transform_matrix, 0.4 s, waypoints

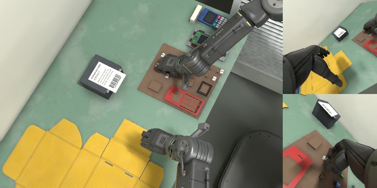R 604 -81 820, 1 0 -100, 100 4 1, 5, tips 14 27 91, 15 52 92, 5 36 62, -9 33 56, -18 33 50. L 484 177 1011, 0 0 -100, -100 0 0, 81, tips 13 10 103, 18 -89 104, 3 -90 105, -11 -90 102, -24 -88 86. Camera 378 309 2010, 22 -22 -95, -88 -47 -9
right matrix: -0.038 0.999 0.013 0.604 0.999 0.038 -0.002 -0.081 -0.002 0.012 -1.000 0.820; gripper: 0.005; thumb: 0.014 0.027 0.091; index: 0.015 0.052 0.092; middle: 0.005 0.036 0.062; ring: -0.009 0.033 0.056; little: -0.018 0.033 0.050
left matrix: 0.001 -1.000 -0.003 0.484 -1.000 -0.001 0.000 0.177 0.000 0.003 -1.000 1.011; gripper: 0.081; thumb: 0.013 0.010 0.103; index: 0.018 -0.089 0.104; middle: 0.003 -0.090 0.105; ring: -0.011 -0.090 0.102; little: -0.024 -0.088 0.086

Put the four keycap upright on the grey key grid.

right matrix: -0.037 0.999 0.017 0.605 0.999 0.037 0.000 -0.077 -0.001 0.017 -1.000 0.805; index: 0.014 0.052 0.092; middle: 0.005 0.037 0.062
